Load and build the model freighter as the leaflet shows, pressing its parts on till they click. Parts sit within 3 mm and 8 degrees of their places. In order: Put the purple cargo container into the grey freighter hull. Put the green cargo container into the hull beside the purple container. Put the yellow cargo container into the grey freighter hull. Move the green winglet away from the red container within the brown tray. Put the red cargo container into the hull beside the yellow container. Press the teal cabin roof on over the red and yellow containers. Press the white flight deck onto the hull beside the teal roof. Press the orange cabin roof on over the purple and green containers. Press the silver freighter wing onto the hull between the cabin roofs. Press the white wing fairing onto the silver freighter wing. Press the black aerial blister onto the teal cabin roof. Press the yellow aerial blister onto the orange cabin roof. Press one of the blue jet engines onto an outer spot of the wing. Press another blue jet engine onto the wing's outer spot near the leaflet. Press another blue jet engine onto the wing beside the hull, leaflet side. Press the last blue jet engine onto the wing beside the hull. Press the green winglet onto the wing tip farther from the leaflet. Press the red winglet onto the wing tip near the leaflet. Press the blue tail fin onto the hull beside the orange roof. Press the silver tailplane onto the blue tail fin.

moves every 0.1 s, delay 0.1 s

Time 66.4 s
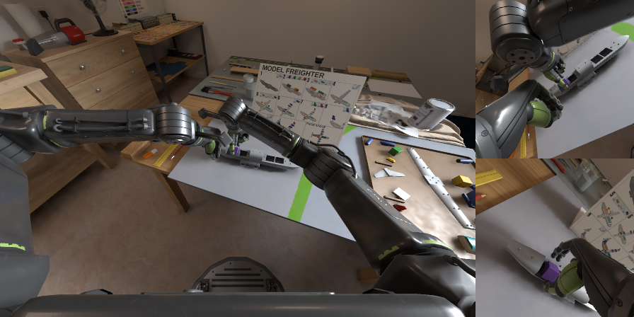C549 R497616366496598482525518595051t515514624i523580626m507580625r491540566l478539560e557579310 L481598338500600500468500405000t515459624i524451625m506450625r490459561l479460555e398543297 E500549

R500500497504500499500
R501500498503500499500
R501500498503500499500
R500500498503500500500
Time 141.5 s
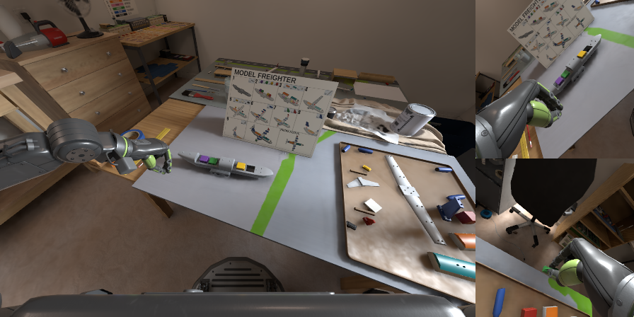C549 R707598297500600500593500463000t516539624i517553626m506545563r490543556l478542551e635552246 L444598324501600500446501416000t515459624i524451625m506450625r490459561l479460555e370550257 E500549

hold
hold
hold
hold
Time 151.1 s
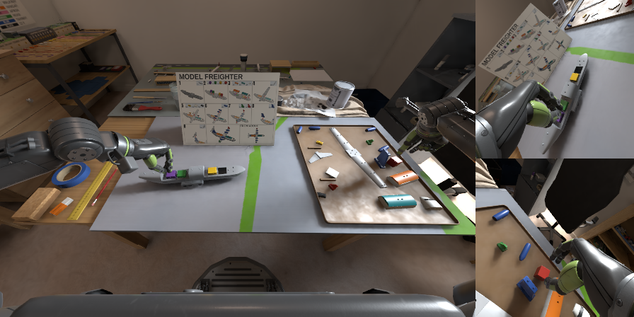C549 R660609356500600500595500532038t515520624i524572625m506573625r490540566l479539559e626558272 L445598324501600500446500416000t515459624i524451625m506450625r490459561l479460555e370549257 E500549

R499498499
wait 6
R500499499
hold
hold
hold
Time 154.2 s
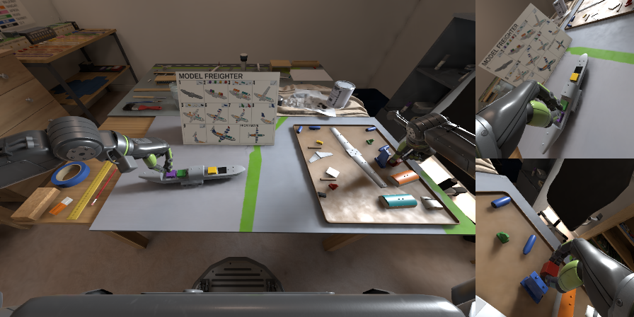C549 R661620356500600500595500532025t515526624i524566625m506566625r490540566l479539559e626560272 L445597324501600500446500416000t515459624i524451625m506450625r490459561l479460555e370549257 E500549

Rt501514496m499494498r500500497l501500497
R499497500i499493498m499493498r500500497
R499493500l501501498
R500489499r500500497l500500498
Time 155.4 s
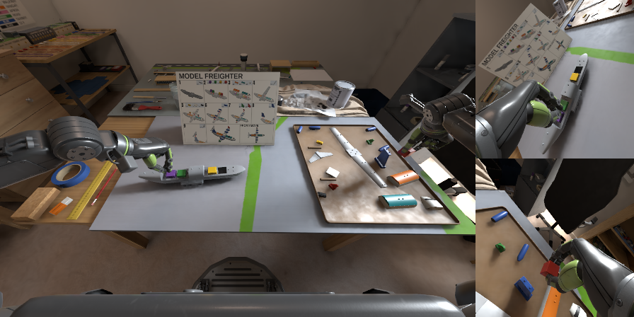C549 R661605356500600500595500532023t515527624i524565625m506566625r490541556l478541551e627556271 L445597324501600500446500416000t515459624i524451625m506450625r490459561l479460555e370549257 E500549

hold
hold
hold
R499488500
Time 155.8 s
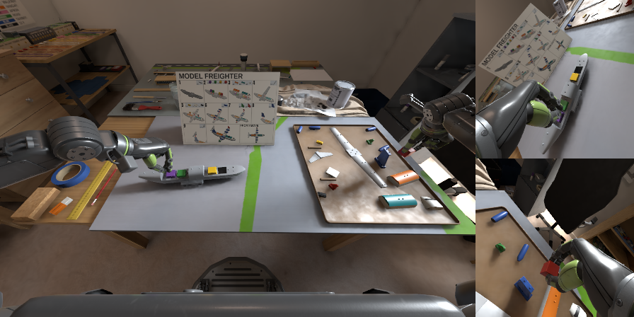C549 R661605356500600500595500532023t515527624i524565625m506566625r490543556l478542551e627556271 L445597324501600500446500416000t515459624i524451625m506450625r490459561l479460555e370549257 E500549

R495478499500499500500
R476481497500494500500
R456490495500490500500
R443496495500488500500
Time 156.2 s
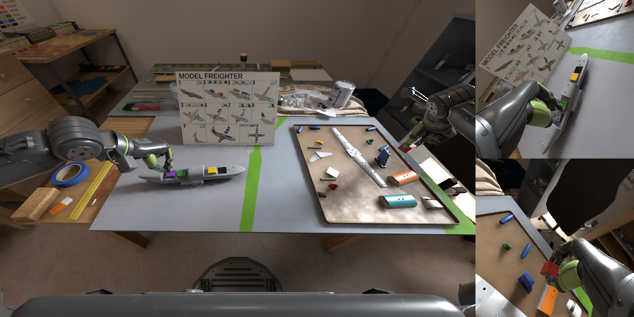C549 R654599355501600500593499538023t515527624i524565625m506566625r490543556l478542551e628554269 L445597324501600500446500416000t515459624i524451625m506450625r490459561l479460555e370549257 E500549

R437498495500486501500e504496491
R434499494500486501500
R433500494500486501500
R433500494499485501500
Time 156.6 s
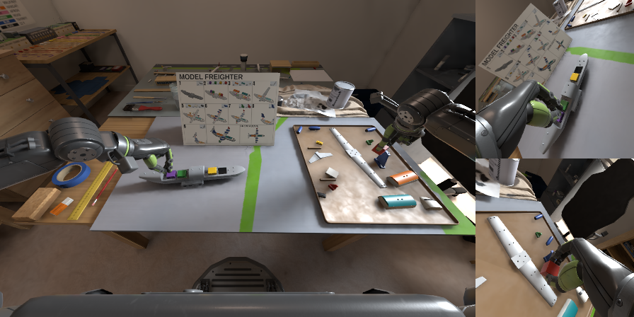C549 R627599353501600501583499555023t515527624i524565625m506566625r490543556l478542551e630554265 L445598324501600500446500416000t515459624i524451625m506450625r490459561l479460555e370549258 E500549

R434499494499485501500
R434500494499486501500
R434500494500486500500
R433499494500485500500e488499524
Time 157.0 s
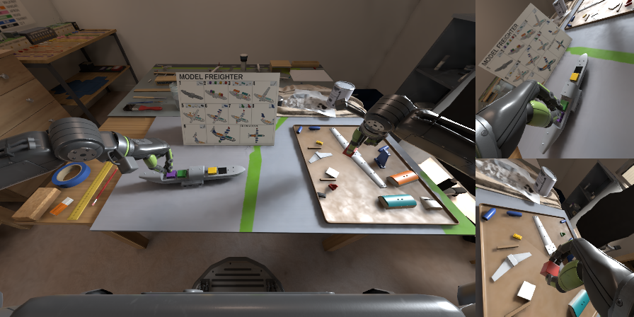C549 R598599350501600500569499572023t515527624i524565625m506566625r490543556l478542551e628556269 L445598324501600500446500416000t515459624i524451625m506450625r490459561l479460555e370549258 E500549

R434499494499485501500
R435499494499486501500
R435500494500486501500
R435500495500486500500
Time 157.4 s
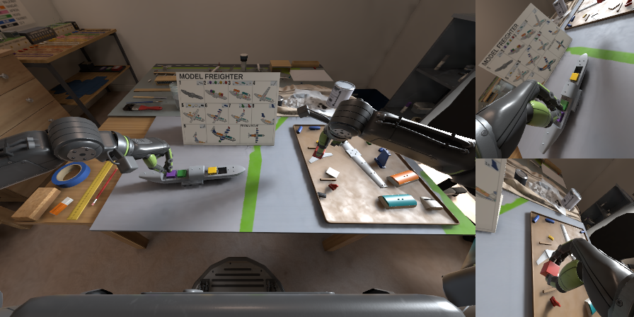C549 R569599347500600500552500586023t515527624i524565625m506566625r490543556l478542551e621556281 L445598324501600500446500416000t515459624i524451625m506450625r490459561l479460555e370549258 E500549

R436499494500486500500e470501534
R436499494500486501500
R436499494500485501500
R435499494500485501500
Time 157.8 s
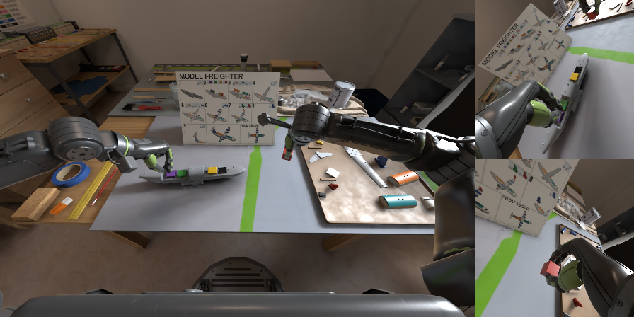C549 R541599345500600500532500595023t515527624i524565625m506566625r490543556l478542551e608557296 L445597324501600500446500416000t515459624i524451625m506450625r490459561l479460555e370549257 E500549

R436499494500486500500e456501528
R436499493500486500500e454497525
R436499494500486501500e453498521
R437499494500486501500e452501517
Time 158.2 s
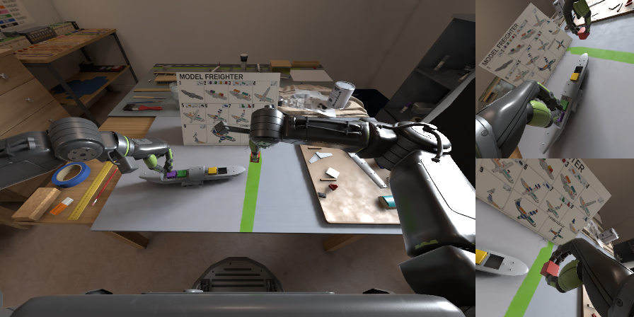C549 R512600342501600500510500599023t515527624i524565625m506566625r490543556l478542551e588558308 L445598324501600500446500416000t515459624i524451625m506450625r490459561l479460555e370549257 E500549

R440501494500486501500e453501513
R452509495500489501500
R468518496501493501500
R485522497501496501500
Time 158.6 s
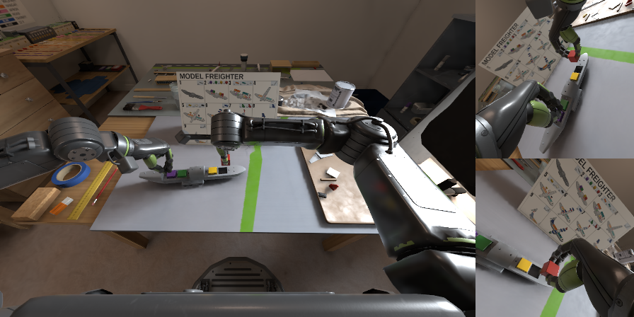C549 R488602340501600499492501600023t515527624i524565625m506566625r490543556l478542551e569559314 L445598324501600500446500416000t515459624i524451625m506450625r490459561l479460555e371549257 E500549

R497520499
R501511499
hold
R501499499
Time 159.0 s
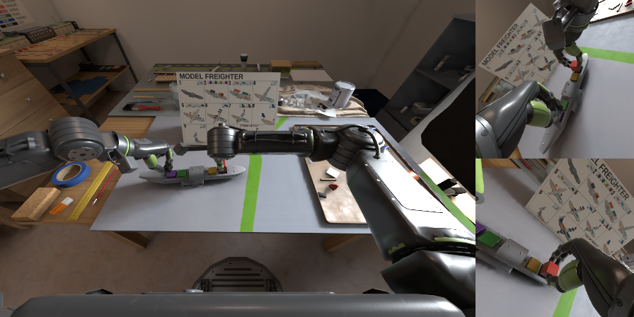C549 R485609340500600500490500600023t515527624i524565625m506566625r490543556l478542551e565564314 L445598324501600500446500416000t515459624i524451625m506450625r490459561l479460555e370549257 E500549

hold
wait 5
R502499499
hold
hold
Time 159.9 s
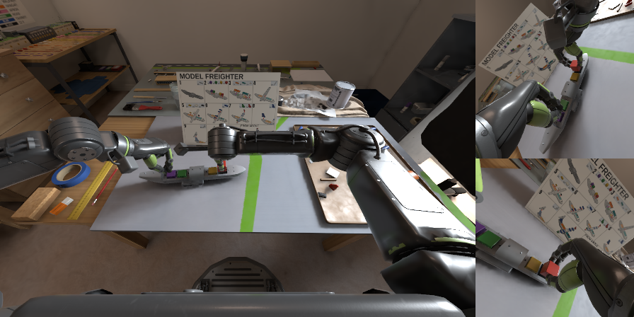C549 R486610340500600500490500600023t515527624i524565625m506566625r490543556l478542551e566564314 L445598324501600500446500416000t515459624i524451625m506450625r490459561l479460555e371549257 E500549

hold
R501502499
R501505499501500500500
R501504499
hold
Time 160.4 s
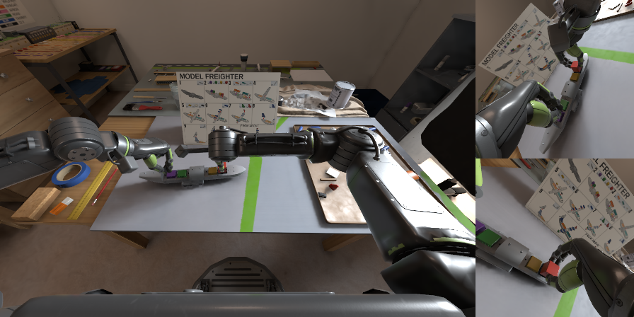C549 R486611340500600501490499600023t515527624i524565625m506566625r490543556l478542551e566565314 L445598324501600500446500416000t515459624i524451625m506450625r490459561l479460555e370549257 E500549

hold
hold
Rt500514496i500494499
hold
hold
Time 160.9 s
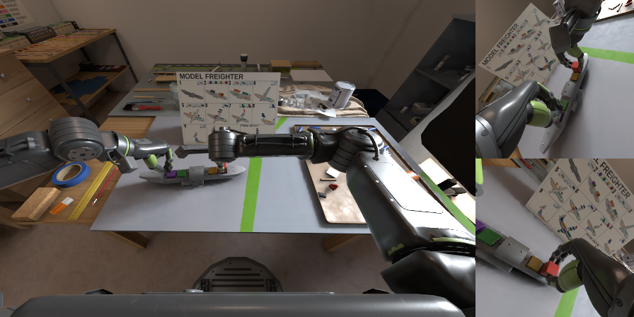C549 R486611340500600501490499599023t514527624i524565625m506566625r490543556l478542551e566565314 L445598324501600500446500416000t515459624i524451625m506450625r490459561l479460555e370549257 E500549

hold
R501500499
R501501499
R501501499
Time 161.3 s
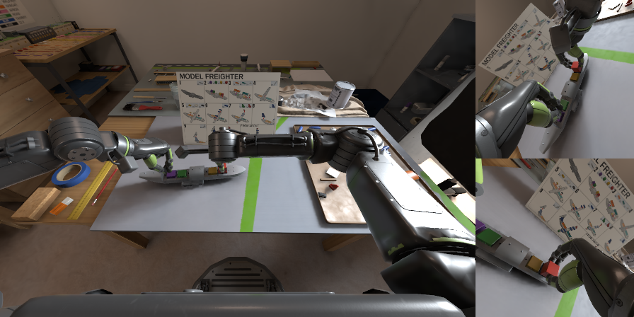C549 R486612340500600501490499599023t514527624i524565625m506566625r490543556l478542551e566565314 L445598324501600500446500416000t515459624i524451625m506450625r490459561l479460555e370549257 E500549

R501501500
R501502500
R501502500
R501502500
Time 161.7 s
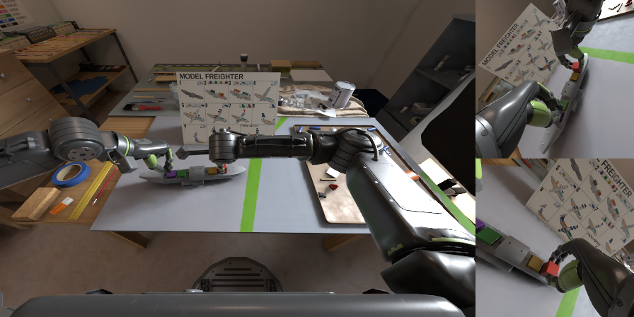C549 R486613340500600501490499599023t514527624i524565625m506566625r490543556l478542551e566566313 L445598324501600500446500416000t515459624i524451625m506450625r490459561l479460555e370549257 E500549

R501504499
R501505499
R501505499
R501504499
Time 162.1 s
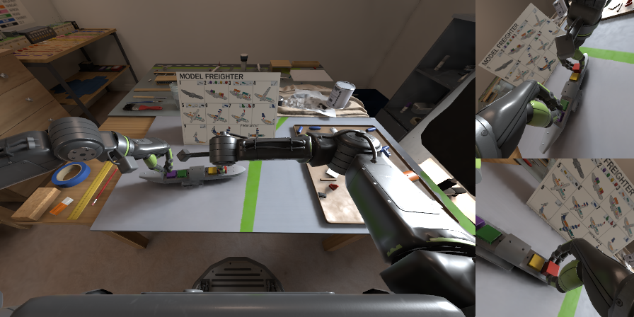C549 R486615340500600501490499599023t514527624i524565625m506566625r490543556l478542551e566567313 L445598324501600500446500416000t515459624i524451625m506450625r490459561l479460555e370549257 E500549

R501503499
hold
Rt502513496i499493498m500493497
hold
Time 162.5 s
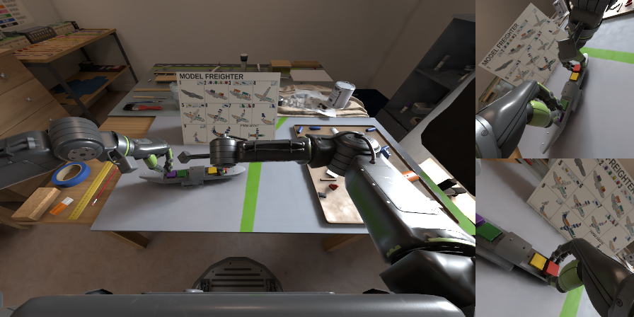C549 R486616340500600501490499600023t514527624i524565625m506566625r490543556l478542551e566568313 L445598324501600500446500416000t515459624i524451625m506450625r490459561l479460555e370549257 E500549

hold
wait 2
Rt501507499i499497499m500497499
Rt499500500i500500501m500499500
Rt500498500i500502500m500502500
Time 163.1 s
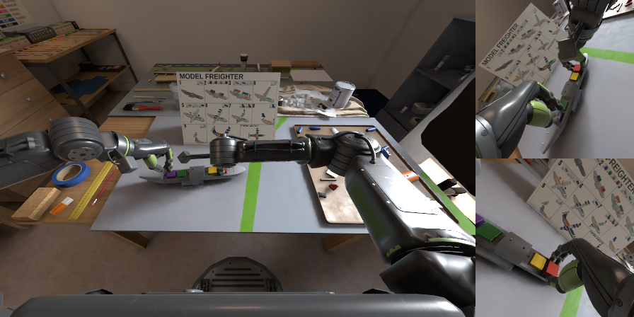C549 R486616340500600501490499600024t515527624i524565625m506566625r490543556l478542551e566568313 L445598324501600500446500416000t515459624i524451625m506450625r490459561l479460555e370549257 E500549

Rt500496500i500504500m500504500
Rt500495500i500507499m500506500r500499502l500499501
Rt500497500m500505500r501497503l501498505
Ri500503500r500499505l500499504
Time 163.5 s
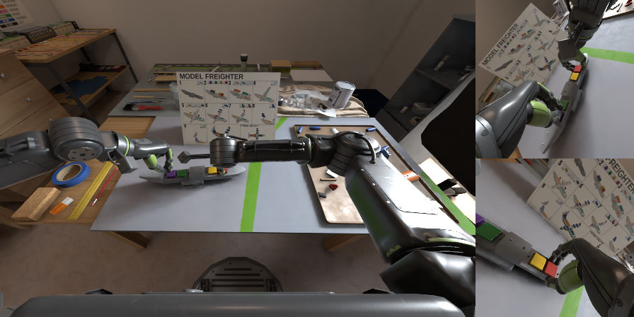C549 R486616340500600501490499600032t515522624i524570625m506570625r490543556l478541551e566568313 L445598324501600500446500416000t515459624i524451625m506450625r490459561l479460555e370549257 E500549

Rr500499503l501498504
R501495499r500501505l501499504
R501488499l501499504e499490502
R501477500
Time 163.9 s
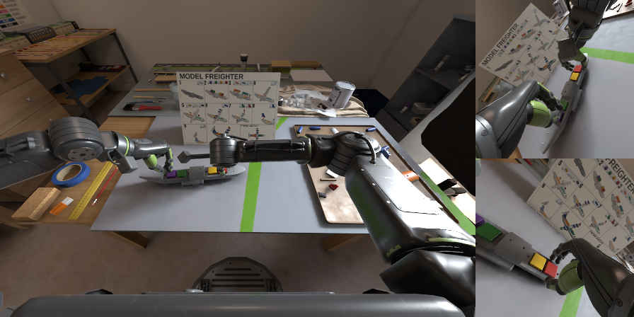C549 R486616340500600501490499599037t514521624i524573625m506573625r490541562l479539557e566568313 L445598324501600500446500416000t515459624i524451625m506450625r490459561l479460555e370549257 E500549

R500467500r500500502
R500466499
R501472499r500499501
R501481499
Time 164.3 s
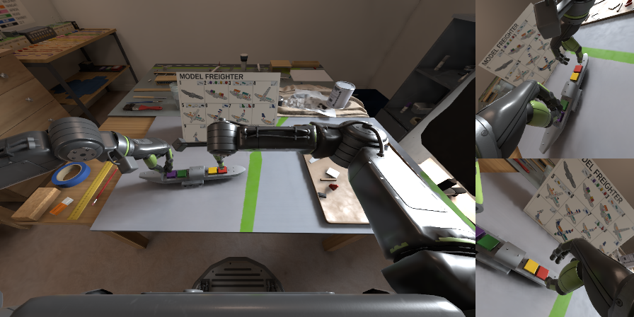C549 R486604340500600501490499600037t514521624i524573625m506573625r490541565l479539559e566561314 L445598324501600500446500416000t515459624i524451625m506450625r490459561l479460555e370549257 E500549

R501491499r500499501
hold
hold
B499500500
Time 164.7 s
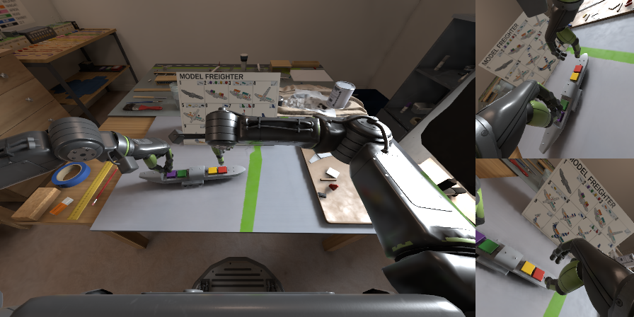C549 R486599340500600501490499599037t514521624i524573625m506573625r490540566l479539559e566558314 L445598324501600500446500416000t515459624i524451625m506450625r490459561l479460555e370549257 E500549

B491500500
B476500500
B461500500
B451500499
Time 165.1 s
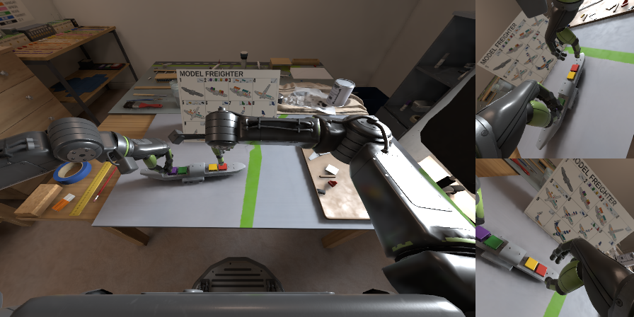C550 R486600338500600500490500600037t514521624i524573625m506573625r490540566l479539559e566558314 L445598322501600499446500416000t515459624i524451625m506450625r490459561l479460555e370549257 E500549

B448500499
B452500500
B462500500
B476500500
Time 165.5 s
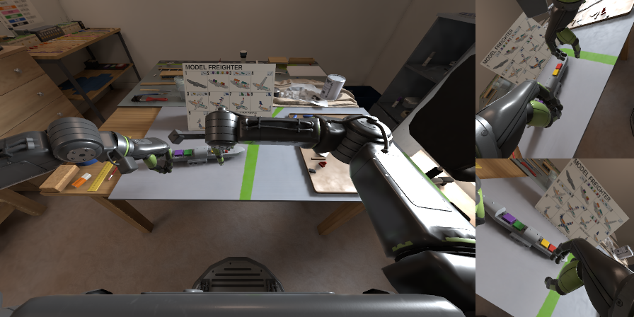C549 R486599340500600501490499599037t514521624i524573625m506573625r490540566l479539559e566559318 L445597324501600501446501416000t515459624i524451625m506450625r490459561l479460555e370549261 E500549

hold
hold
hold
hold
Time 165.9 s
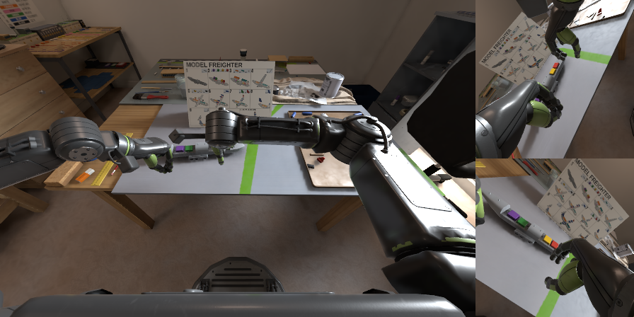C549 R486600340500600501490499600037t514521624i524573625m506573625r490540566l479539559e566559314 L445598324501600500446500416000t515459624i524451625m506450625r490459561l479460555e371549258 E500549

hold
hold
hold
hold
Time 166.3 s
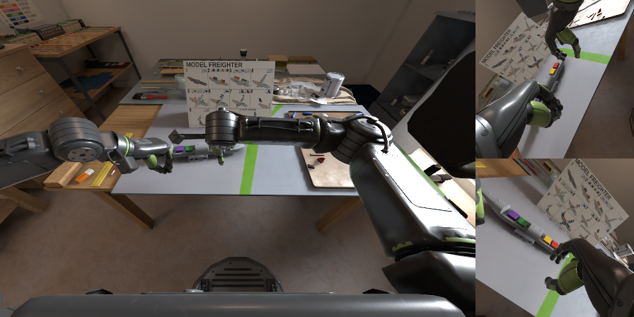C549 R486599340500600501490499599037t514521624i524573625m506573625r490540566l479539559e566559315 L445598324501600500446501416000t515459624i524451625m506450625r490459561l479460555e370549258 E500549

hold
hold
R510499499t501491500i500509500m500509500
R522499499t501488500i500512500m500512500
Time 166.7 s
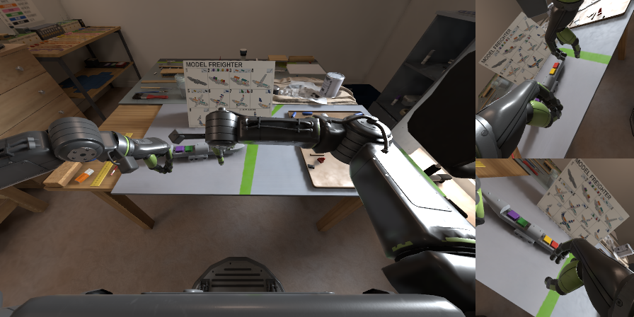C549 R486599340500600501490499599037t514521624i524573625m506573625r490540566l479539559e566558314 L445598324501600500446500416000t515459624i524451625m506450625r490459561l479460555e371549257 E500549

R536499500
R547499501t500495500m500504500
R555499501e551497483
R560499501
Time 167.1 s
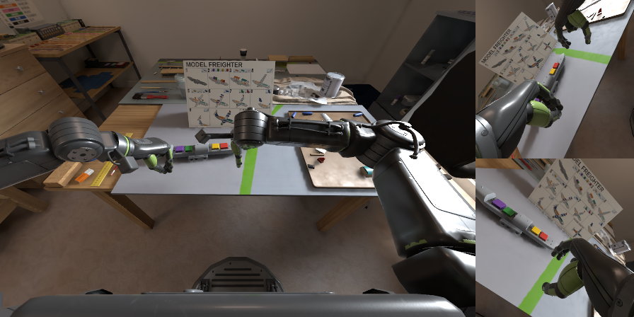C549 R503599340500600501490499599060t515509624i524584625m506584625r490540566l479539559e580559311 L445598324501600500446500416000t515459624i524451625m506450625r490459561l479460555e370549257 E500549

R561499501500501500500
R561499500
R562499501
R562499501e545493457
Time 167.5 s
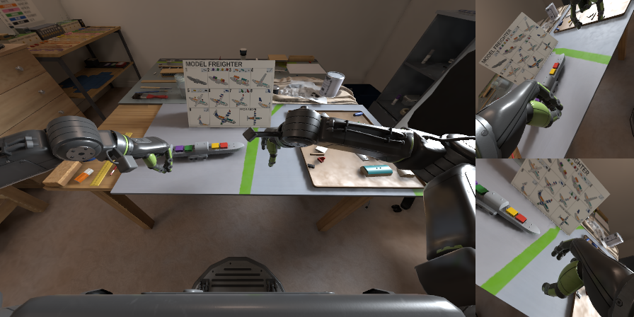C549 R530599341500600501491499600060t515509624i524585625m506584625r490540566l479539559e604558299 L445597324501600500446501416000t515459624i524451625m506450625r490459561l479460555e370549257 E500549

R561499501499500500500
R561499501
R562499501
R561499501500501500500
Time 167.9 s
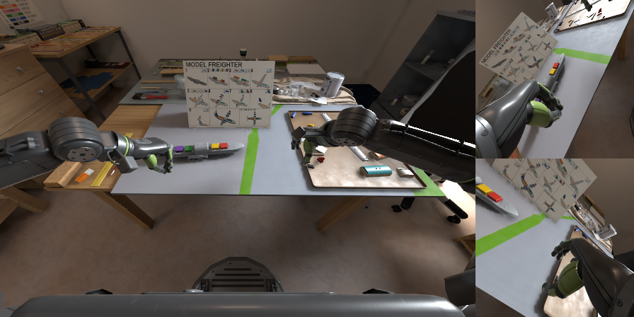C549 R557599342500600500491500600060t515509624i524585625m506584625r490540566l479539559e622557279 L445598324501600500446500416000t515459624i524451625m506450625r490459561l479460555e370549257 E500549

R561499501
R561499501
R561500501
R561499502
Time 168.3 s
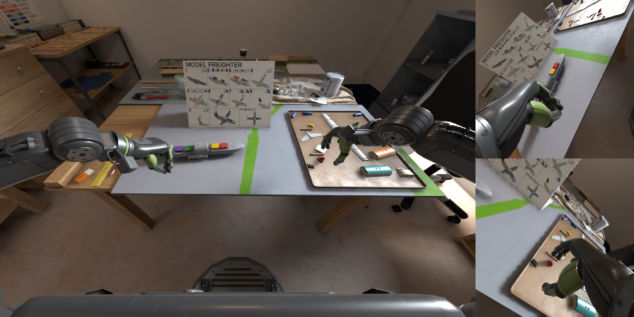C549 R584599343500600500492500600060t515509624i524585625m506584625r490540566l479539559e632555260 L445598324501600500446500416000t515459624i524451625m506450625r490459561l479460555e370549258 E500549

R561499502
R561499501
R561499501500501499500
R560500502
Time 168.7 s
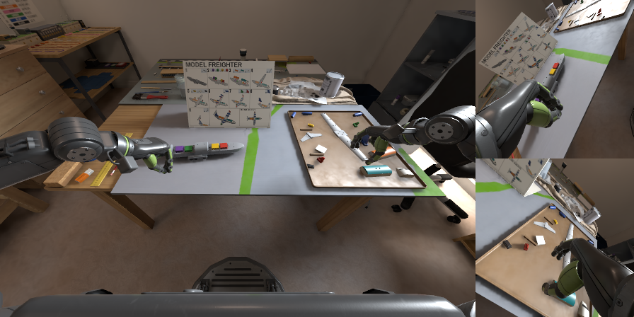C549 R611599344500600500492500600060t515509624i524585625m506584625r490540566l479539559e634553248 L445598324501600500446500416000t515459624i524451625m506450625r490459561l479460555e370549258 E500549

R557504502
R551509501
R534518500
R517526500
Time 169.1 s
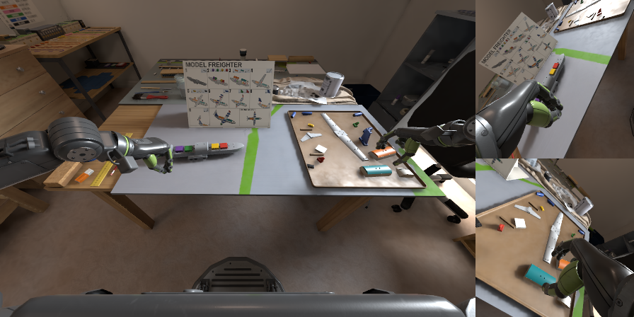C549 R635602345500600500493500600060t515509624i524585625m506584625r490540566l479539559e634553246 L445597324501600500446500416000t515459624i524451625m506450625r490459561l479460555e370549258 E500549

R506525500
R501519500
R498510500
hold
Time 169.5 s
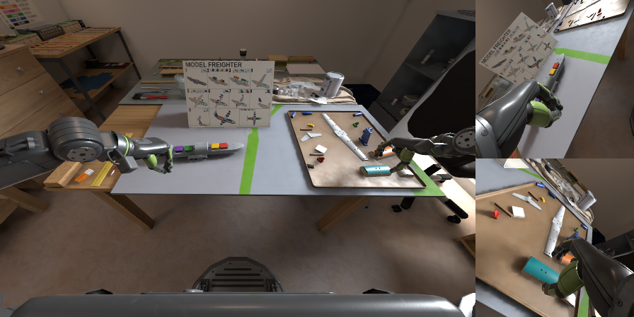C549 R637612345500600500492500600060t515509624i524585625m506584625r490540566l479539559e634554247 L445598324501600500446500416000t515459624i524451625m506450625r490459561l479460555e370549258 E500549

R499499499
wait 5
R498499500
hold
hold
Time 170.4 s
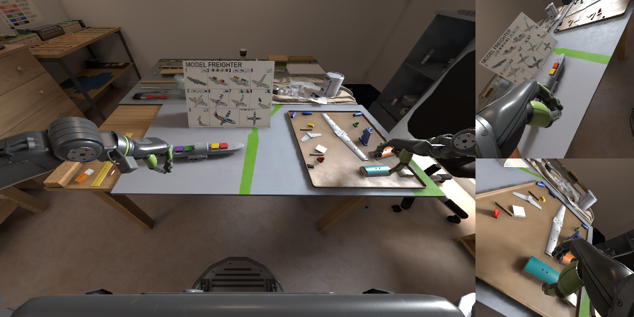C549 R637613345500600500493500600060t515509624i524585625m506584625r490540566l479539559e634554247 L445598324501600500446500416000t515459624i524451625m506450625r490459561l479460555e370549258 E500549

hold
R498508501
R497517501
R498519500
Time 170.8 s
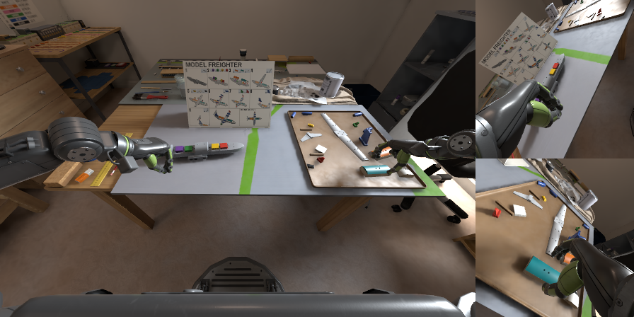C549 R637616346500600500492500600060t515509624i524585625m506584625r490540566l479539559e634554248 L445597324501600500446500416000t515459624i524451625m506450625r490459561l479460555e370549258 E500549

R499517500
R499515500
R499513499e500500504
R499507500e500498503
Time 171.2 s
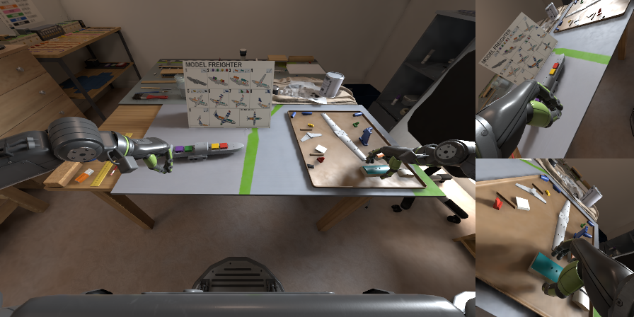C549 R636623346500600500493500600060t515509624i524585625m506584625r490540566l479539559e634556249 L445598324501600500446500416000t515459624i524451625m506450625r490459561l479460555e370549258 E500549

hold
hold
R500499499
Rt500507500i500495500m500495500
hold
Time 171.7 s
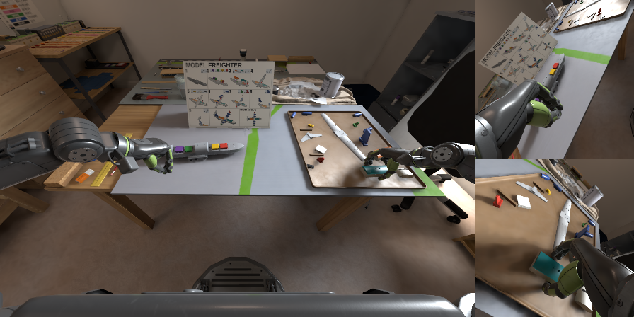C549 R636625346500600500493500600060t515509624i524584625m506584625r490540566l479539559e634556250 L445598324501600500446500416000t515459624i524451625m506450625r490459561l479460555e370549258 E500549

Ri500495500m500495500
Rt500504500i500495500m500495500
Rt500504500i500495500m500495500
Ri500495500m500495500
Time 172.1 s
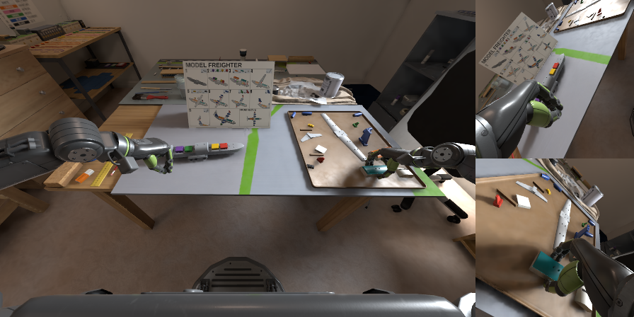C549 R636625346500600500493500600046t515516624i524577625m506578625r490540566l479539559e634556250 L445598324501600500446500416000t515459624i524451625m506450625r490459561l479460555e370549258 E500549

Rt500499500i500495500m500495500
Rt499500500i499499500m500499500
Rt500509499i499497499m500498499r500500499
Rt501518497i499494499m500495498r500500497l500500498
Rt502522496i499491499m500492498l501500497
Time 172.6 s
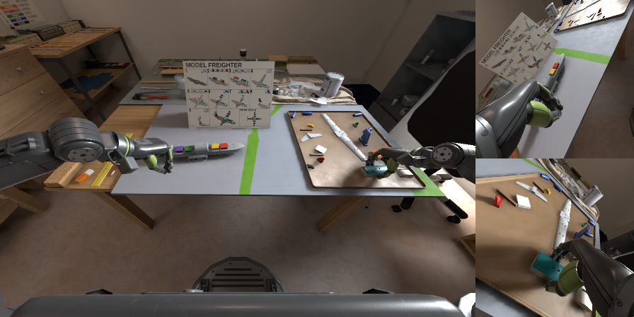C549 R636625346500600500493500600043t515516624i524575625m506575625r490540566l479539559e634556250 L445598324501600500446500416000t515459624i524451625m506450625r490459561l479460555e370549258 E500549

Rt502519496i499490498r500500497
R499497500t502520496i499488498m499489498r500500497l501501497
R499494500m499489497
R500489500r500500497l500500498
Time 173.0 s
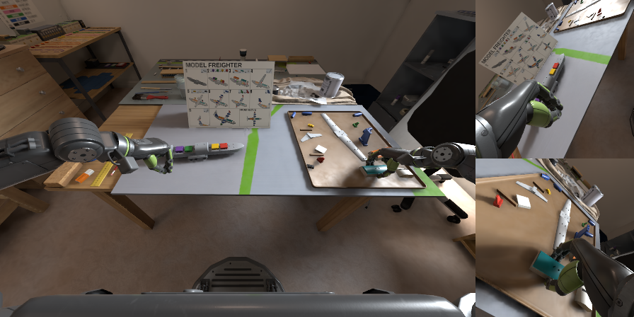C549 R636625346500600500493500600041t515519624i524574625m507575625r491540562l480539556e634556250 L445598324501600500446500416000t515459624i524451625m506450625r490459561l479460555e370549258 E500549

R500485500l500500498
R499480500m500491497r499500497l500500498
R499474500
R499473500
